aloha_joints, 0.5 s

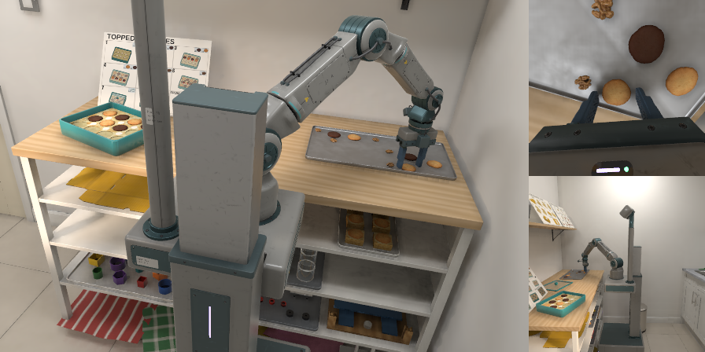R joints 39 51 -7 77 6 52 -74, 511 -424 23, 0 0 -100, 45 -89 0, 59. Torso joints 532. Base. Camera -745 -189 630, 85 16 -50, 22 -97 6
[0.682, 0.896, -0.119, 1.340, 0.111, 0.912, -1.289, 0.54, 0.532, 0.000, 0.000, 0.000]

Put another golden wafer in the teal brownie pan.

[0.682, 0.904, -0.117, 1.346, 0.111, 0.898, -1.288, 0.54, 0.532, 0.000, 0.000, 0.000]
